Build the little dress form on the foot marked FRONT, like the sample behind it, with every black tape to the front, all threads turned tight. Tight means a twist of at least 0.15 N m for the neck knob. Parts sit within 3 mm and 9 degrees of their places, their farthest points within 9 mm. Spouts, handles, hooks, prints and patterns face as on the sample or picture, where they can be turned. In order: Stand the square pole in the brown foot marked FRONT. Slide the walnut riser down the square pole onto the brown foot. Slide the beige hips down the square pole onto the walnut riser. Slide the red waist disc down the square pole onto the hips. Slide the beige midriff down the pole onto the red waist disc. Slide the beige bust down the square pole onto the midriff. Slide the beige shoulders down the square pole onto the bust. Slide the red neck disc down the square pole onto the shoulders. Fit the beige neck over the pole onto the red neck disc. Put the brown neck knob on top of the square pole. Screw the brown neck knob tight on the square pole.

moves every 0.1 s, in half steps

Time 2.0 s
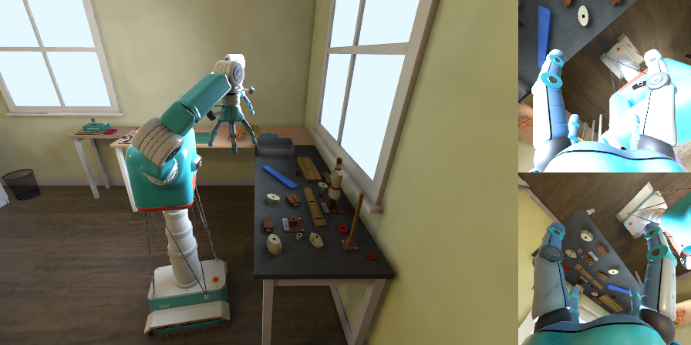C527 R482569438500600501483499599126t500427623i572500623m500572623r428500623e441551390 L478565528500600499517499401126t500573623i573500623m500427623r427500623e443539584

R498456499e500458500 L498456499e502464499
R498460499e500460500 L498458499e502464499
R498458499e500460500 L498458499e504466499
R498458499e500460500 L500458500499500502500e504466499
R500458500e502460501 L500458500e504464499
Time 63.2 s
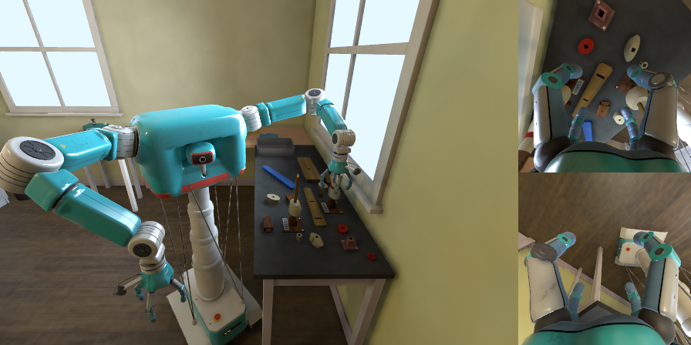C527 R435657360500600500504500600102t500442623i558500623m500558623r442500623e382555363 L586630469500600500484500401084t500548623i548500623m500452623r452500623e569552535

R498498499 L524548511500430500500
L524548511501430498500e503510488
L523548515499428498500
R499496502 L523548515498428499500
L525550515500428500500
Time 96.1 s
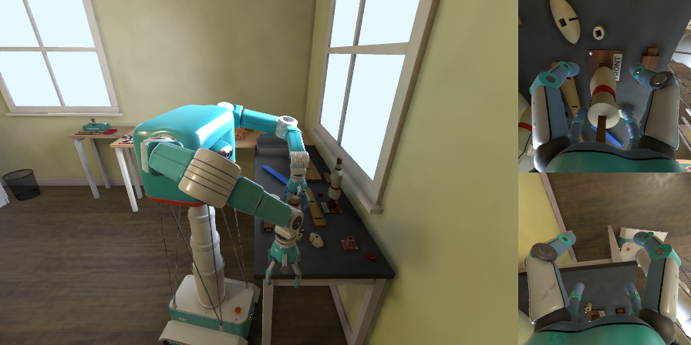C527 R523658382500600500438500579102t500442623i558500623m500558623r442500623e480555350 L545649469503599511431510429090t500552623i553500623m500449624r450500624e537583534

Lm500494499r494500499
Lm500499500r498500500
Lm500502500r502500500
Lm500502500
hold
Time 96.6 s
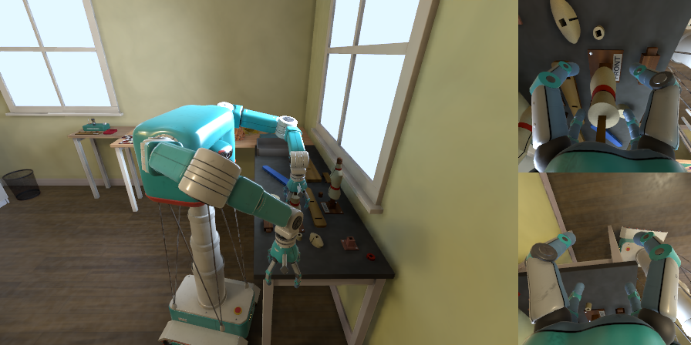C527 R523658382500600500438500579102t500442623i558500623m500558623r442500623e480555350 L545649469503599511431510429093t500552623i553500623m500446623r447500623e537583535

hold
L498484472t500504500i504500500m500497500r497500500
L493470444
L470458437499506502500i503500500
L447454454498510501500
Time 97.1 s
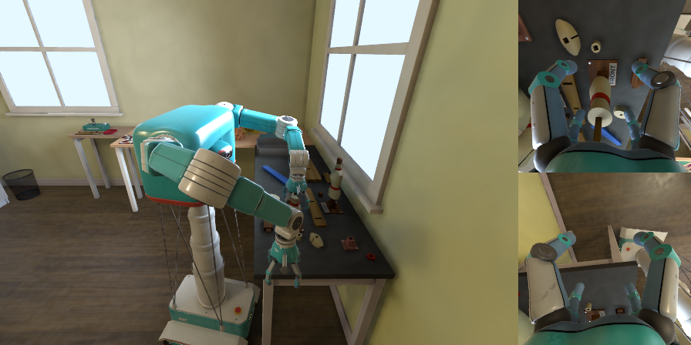C527 R523658382500600500438500579102t500442623i558500623m500558623r442500623e480555350 L541643459502599511429509430099t500556623i556500623m500444623r444500623e536581526

L422456490496514501500
L407464525496518499500
L406478552496522501500
L416492568496522501500
L435510581498524501500
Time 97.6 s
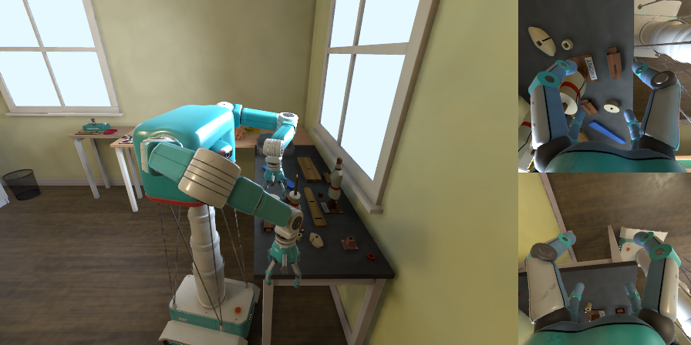C527 R523658382500600500438500579102t500442623i558500623m500558623r442500623e480555350 L518637470504600506417507444099t500556623i556500623m500444623r444500623e538578533

L455526593498524501500
L476542597498522501500
L490550599498520501500
L497554597498520501500
L500554596498520501500
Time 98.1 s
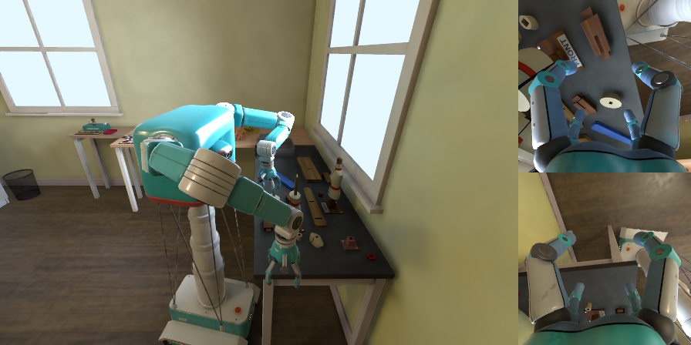C527 R523658382500600500438500579102t500442623i558500623m500558623r442500623e480555350 L514650495504600502408504462099t500556623i556500623m500444623r444500623e537583558

L502554596498520499500
L502554596496520499500
L502554596496520499500
L501554598498520499500
L502554596498520499500
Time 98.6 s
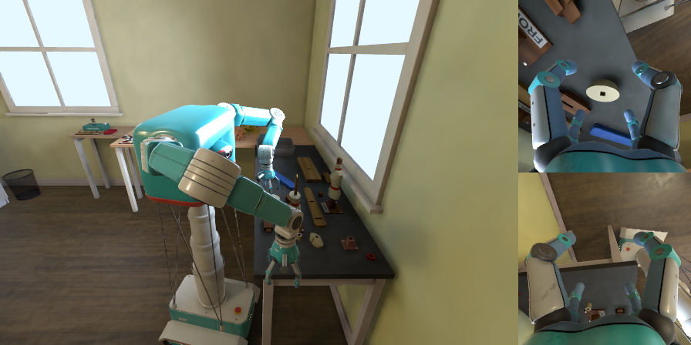C527 R523658382500600500438500579102t500442623i558500623m500558623r442500623e480555350 L515663519504600499403504478099t500556623i556500623m500444623r444500623e526585586

L503552592498518499500
L500542579498514499500
L499532560498512499500
L501516532
L501504511501502498500
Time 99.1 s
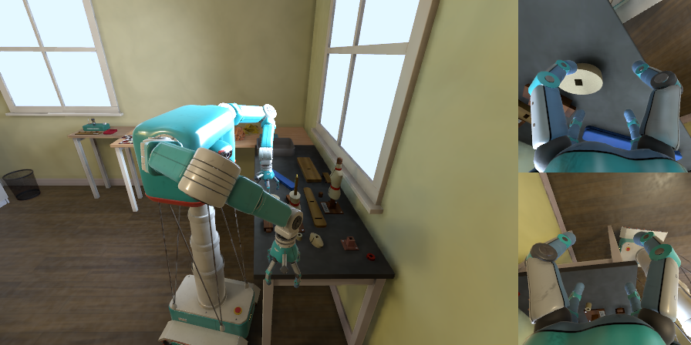C527 R522657382500600500438500579102t500442623i558500623m500558623r442500623e480555350 L515674537504600496401504490099t500556623i556500623m500444623r444500623e515583601

hold
L498498499500500500500
hold
L498496499
hold
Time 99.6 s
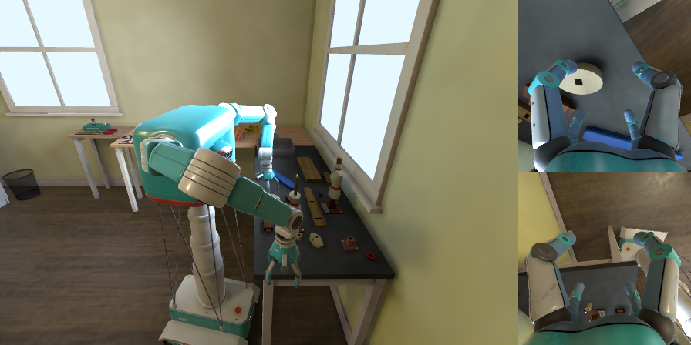C527 R522658382500600500438500579102t500442623i558500623m500558623r442500623e480555350 L515674537505600496401504490099t500556623i556500623m500444623r444500623e514583601

hold
hold
L499522502500498500500
L499548502
L498556501500498500500
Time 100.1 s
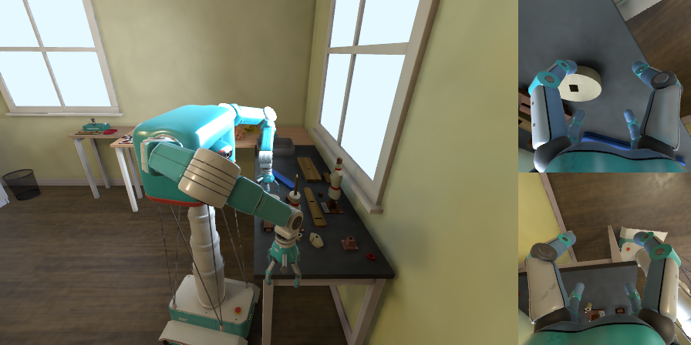C527 R522658382500600500438500579102t500442623i558500623m500558623r442500623e480555350 L515680537505600496401504489099t500556623i556500623m500444623r444500623e514586600

L496548501500496500500
L498528501
hold
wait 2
L498496499
hold
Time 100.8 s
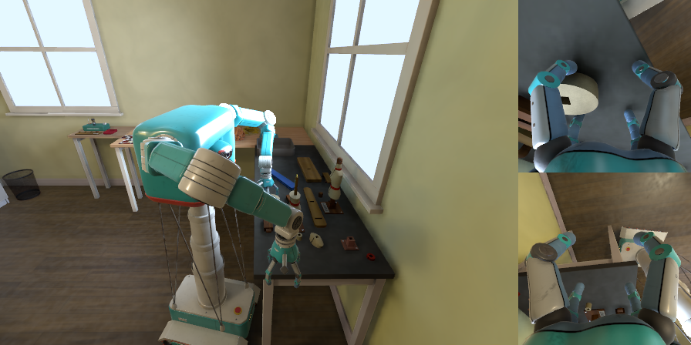C527 R522658382500600500438500579102t500442623i558500623m500558623r442500623e480555350 L515686537505600496401504487099t500556623i556500623m500444623r444500623e514591598

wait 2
Li486500500m500514500
hold
Li486500500m500514500
hold
Li489500500m500511499
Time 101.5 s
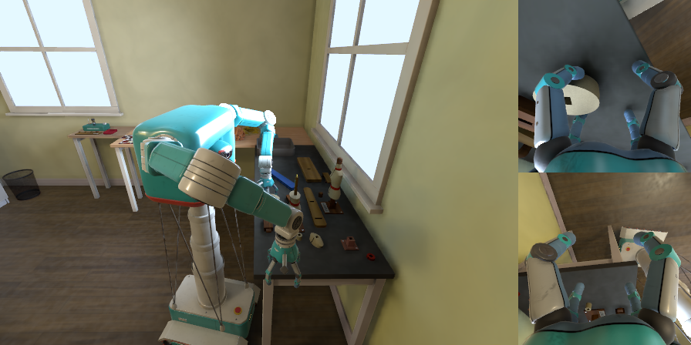C527 R523658382500600500438500579102t500442623i558500623m500558623r442500623e480555350 L515686537505600496401504487088t500556623i545500623m500455623r444500623e514591598

Li487500499m500514498
Li486500498
Li486500498m500514498
hold
hold
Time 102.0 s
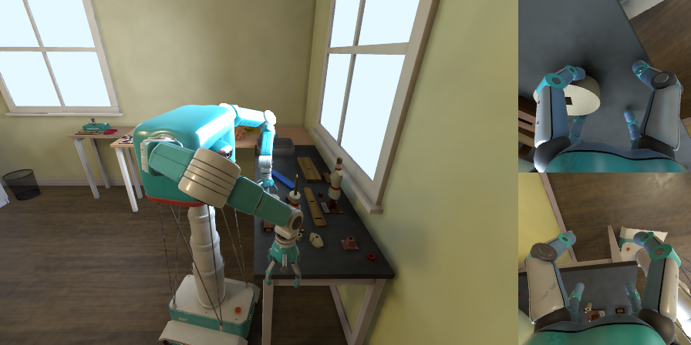C527 R522658382500600500438500579102t500442623i558500623m500558623r442500623e480555350 L515686537505600496401504487086t500556623i543500623m500457623r444500623e514591598

L498468499
L502438494500496500500
L509416477500476500500e515458498
L514406458499454502500e525464484
L520402443499438502500e533472472
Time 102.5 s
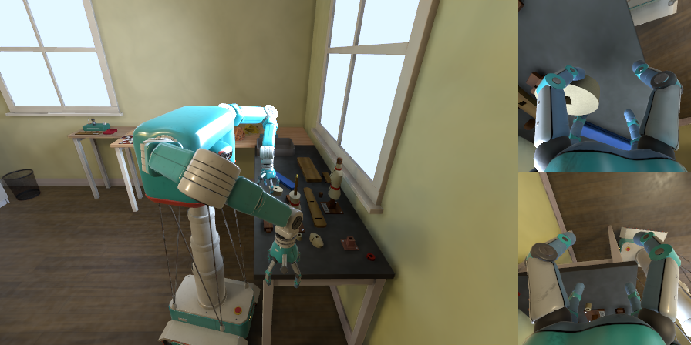C527 R523658382500600500438500579102t500442623i558500623m500558623r442500623e480555350 L517667531505600497406503465086t500556623i543500623m500457623r444500623e517583598

L523406436499432502500e539478459
L521408433499430502500
L521408433499428502500
L523408434499428502500
L523408434499428502500
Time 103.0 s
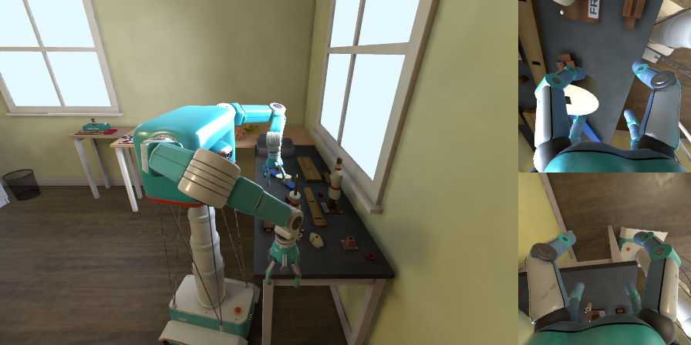C527 R523658382500600500438500579102t500442623i558500623m500558623r442500623e480555350 L523645515503600500442502419086t500556623i543500623m500457623r444500623e527577585

L523408434500428500500
L523408434500428500500e533460437
L523408434500428500500e529454434
L524408432501428498500e524452430
L522414429501426498500e520454424
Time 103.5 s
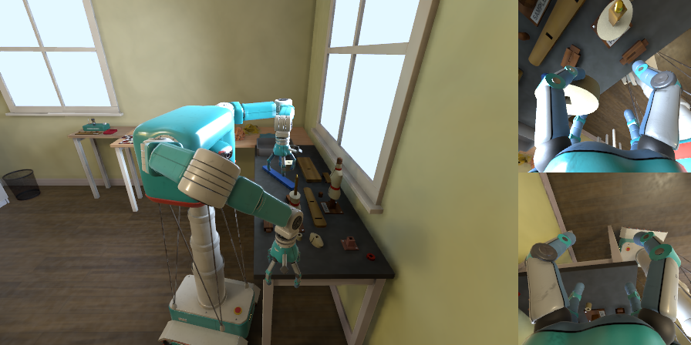C527 R523657382500600500438500579102t500442623i558500623m500558623r442500623e480555350 L531619495502600503511503401086t500556623i543500623m500457623r444500623e536567567

L526422424501426498500
L528440417501426498500
L532456411501428496500
L527478420503440497500
L522492438501454498500
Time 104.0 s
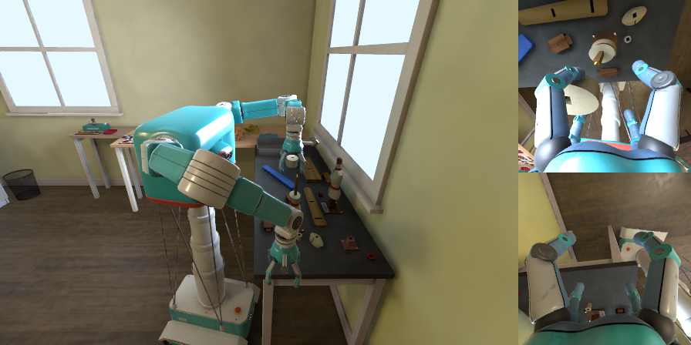C527 R523658382500600500438500579102t500442623i558500623m500558623r442500623e480555350 L538608475500600506564504423086t500556623i543500623m500457623r444500623e538558544

L512498466501476498500
L503498490501492498500
hold
hold
hold
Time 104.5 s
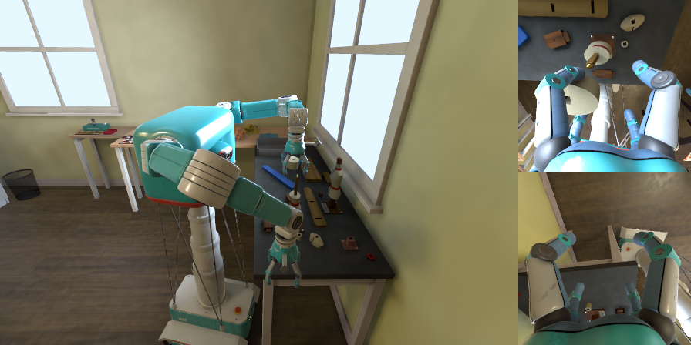C527 R523658382500600500438500579102t500442623i558500623m500558623r442500623e480555350 L540608471500600506572504431086t500556623i543500623m500457623r444500623e538558539

hold
hold
L513514489506500500500
L526532481513500499500
L522536481511500499500
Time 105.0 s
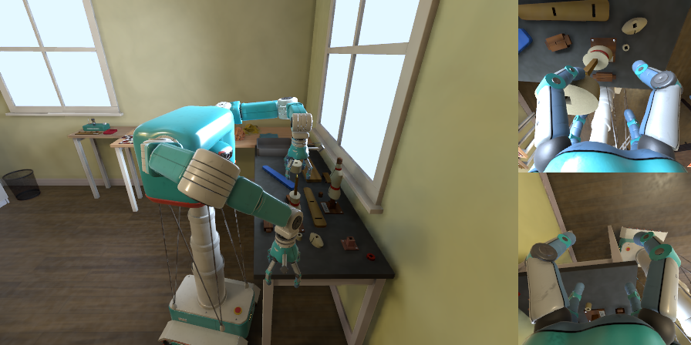C527 R522657382500600500438500579102t500442623i558500623m500558623r442500623e480555350 L543612469500599511572507431086t500556623i543500623m500457623r444500623e538559535

L511532491506500500500
L502526501502500499500
L498520501
L498518499
L498518499
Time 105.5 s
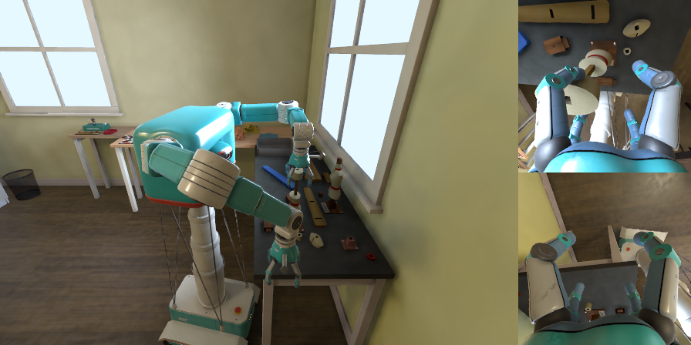C527 R523658382500600500438500579102t500442623i558500623m500558623r442500623e480555350 L544620468501599513572509431086t500556623i543500623m500457623r444500623e538563532

L498518501
L498516501
L498510499
hold
hold
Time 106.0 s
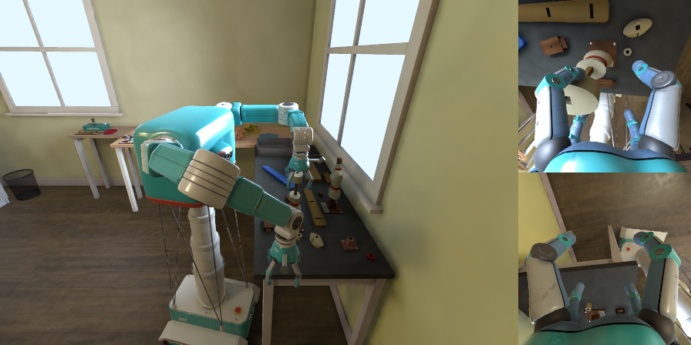C527 R523658382500600500438500579102t500442623i558500623m500558623r442500623e480555350 L544623468501599513572509431086t500556623i543500623m500457623r444500623e538565532

hold
hold
hold
L498516501
L498538501
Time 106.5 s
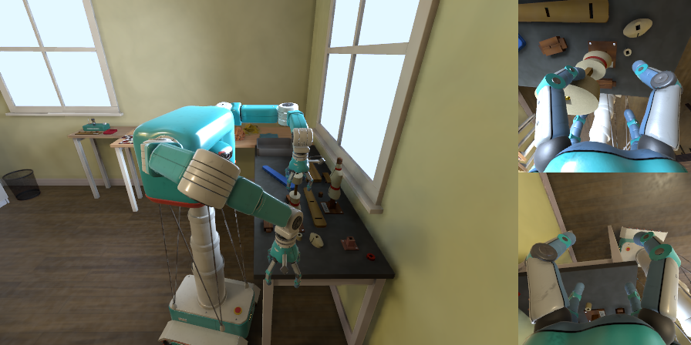C527 R523658382500600500438500579102t500442623i558500623m500558623r442500623e480555350 L544626468501599513572508431086t500556623i543500623m500457623r444500623e538566532

L498556499
L500562500
L500558500
L498548501
L498534501
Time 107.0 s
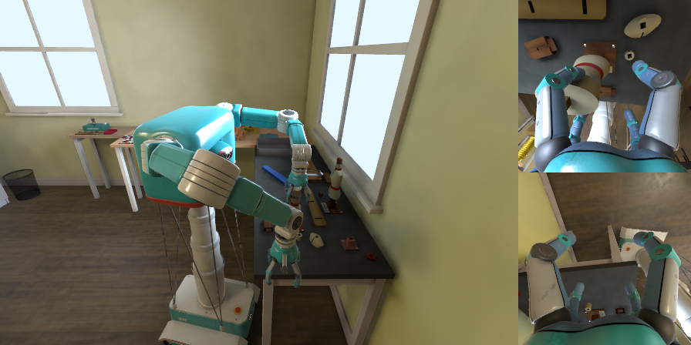C527 R523658382500600500438500579102t500442623i558500623m500558623r442500623e480555350 L544640468501599513572509431086t500556623i543500623m500457623r444500623e538575531

L498522499
L498510499
hold
hold
hold
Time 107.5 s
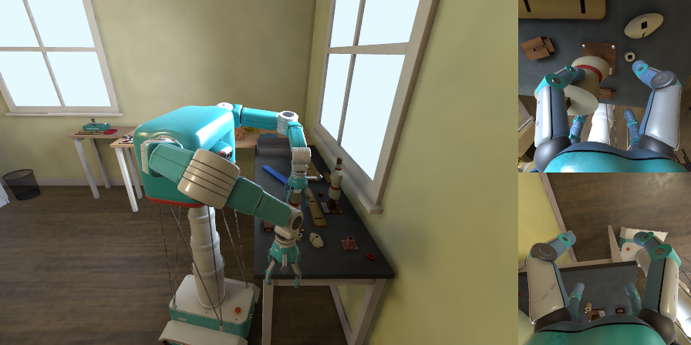C527 R523658382500600500438500579102t500442623i558500623m500558623r442500623e480555350 L544643468501599514572509431086t500556623i543500623m500457623r444500623e538576531

hold
Li513500500m500486500
Li514500499
Li514500499m500486499
Li511500499m500489499
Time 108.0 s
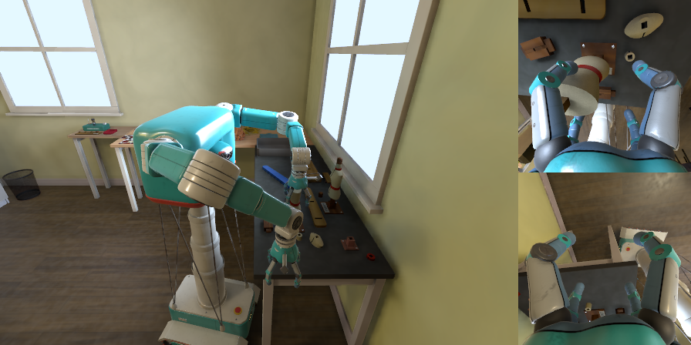C527 R523658382500600500438500579102t500442623i558500623m500558623r442500623e480555350 L544643468501599514572509431099t500556623i556500623m500444623r444500623e538577531

Li503500500m500496500
Li499500500m500500501
Lm500503500
hold
hold
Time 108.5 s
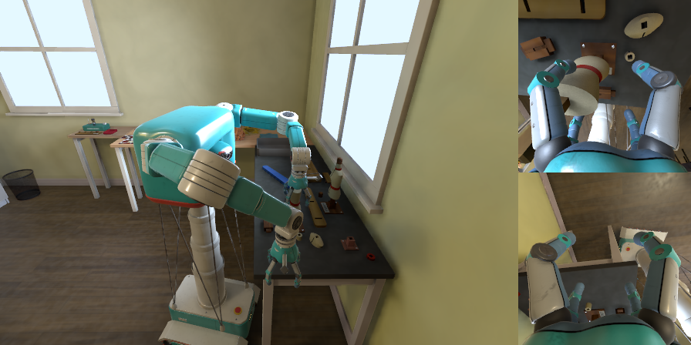C527 R523658382500600500438500579102t500442623i558500623m500558623r442500623e480555350 L544643468501599513572509431099t500556623i557500623m500444623r444500623e538577531

R472498482500486500500t500508500i492500500m500492500r509500500 L498484472
R445498461500472500500t500512500i488500500m500488500r512500500 L496468447
R421498442500462500500i488500500m500488500r512500500 L493446450498500499500
R410500435500456500500t500507500i489500500m500489500r511500500 L498428479
R409498434500454500500i495500500m500495500r505500500e400500450 L505420526496500501500
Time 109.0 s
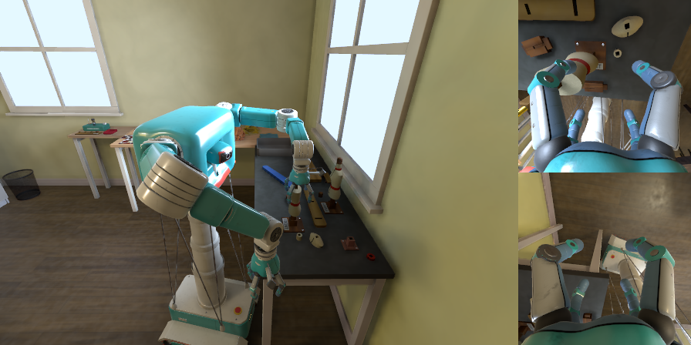C527 R505658370500600500417500556077t500454623i544500623m500544623r456500623e466553341 L545631460501599512572508431099t500556623i557500623m500444623r444500623e536571524

R409498434499454502500t500504500i496500500m500496500r505500500e396502458 L508422565496500501500
R407498434499454502500t500496501i496500500m500496500r504500500e391504467 L508424581496500501500
R410498437499454502500t500508500i482500497m500482497r518500497e391502475 L509426584496500501500
R424498445500460500500t500504499i495500499m500495499r505500499 L510432588
R443500459500470500500t500515497i484500496m500484496r515500496 L510444595496500501500
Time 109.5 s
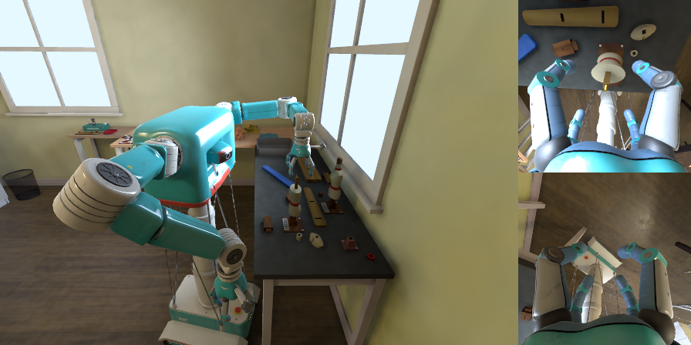C527 R484658354501600500402500521059t500460623i533500622m500533622r467500622e438553333 L547612481501600508572505431099t500556623i557500623m500444623r444500623e539561546

R467500478500484500500t500499500i508500501m500508501r491500501 L513468601496500501500
Rr491500502 L513494606496500501500
L513524601496500501500
Rm500506501 L512548597496500501500
R500496500 L510562588
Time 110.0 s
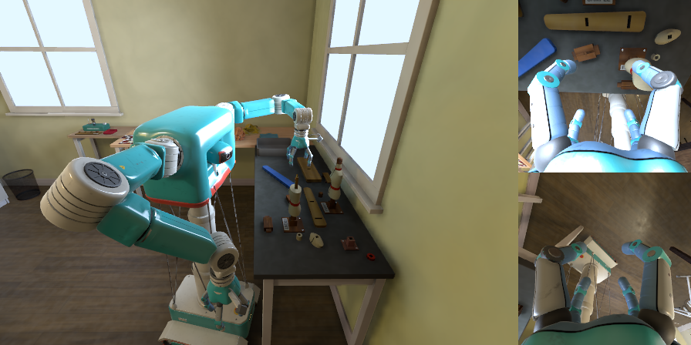C527 R481658352500600500401500516068t500459623i540500623m500540623r459500623e433553333 L551617508500600503572502431099t500556623i557500623m500444623r444500623e533562574

L509568584498500501500
Ri501500500 L508570581496500501500
L509568577
L508558567496500499500
L507544550
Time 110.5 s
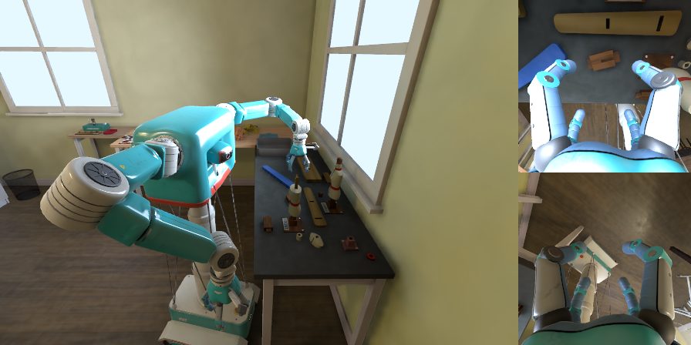C527 R481658352500600500401500516069t500459623i541500623m500541623r459500623e433553333 L553635528500600500572500431099t500556623i557500623m500444623r444500623e524570591

L502522528
hold
hold
hold
hold
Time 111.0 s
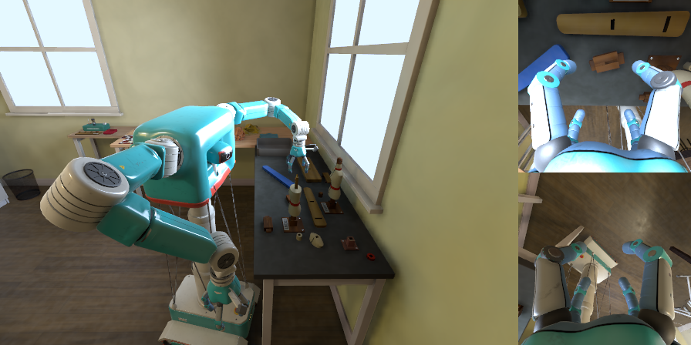C527 R481658352500600500401500516069t500459623i541500623m500541623r459500623e433553333 L554637530500600500572500431099t500556623i557500623m500444623r444500623e522571594

R498498499 L499498498
B500501505
B500501513
B500501524
L495496503 B500501534
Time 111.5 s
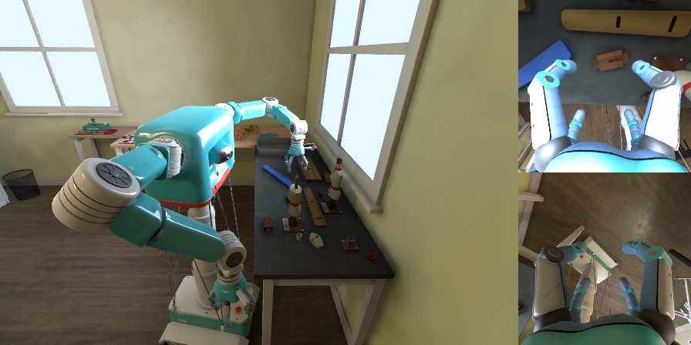C527 R487658353500600500401500512069t500459623i541500623m500541623r459500623e438553332 L551637534500600500575500434099t500556623i557500623m500444623r444500623e518571596

R500496500 B500503542
R502498501 L499498502 B500504550
R504498501 B500505558
B500506564
R500498500500498500500 B500508568
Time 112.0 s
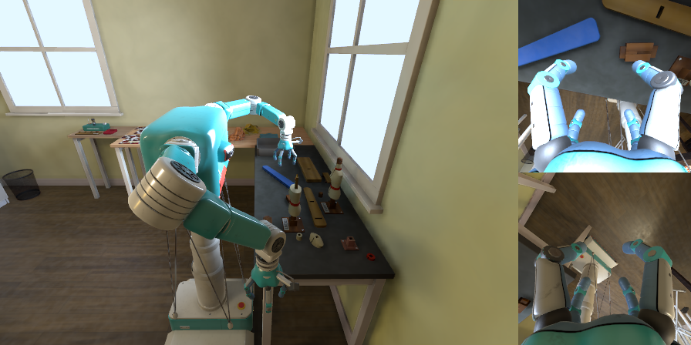C527 R512658364500600500400500491069t500459623i541500623m500541623r459500623e466553334 L538637555500600500587500451099t500556623i557500623m500444623r444500623e495570608

L499498502 B499510573
B499512577
R499498502 B500514580
B500516580
B501518579
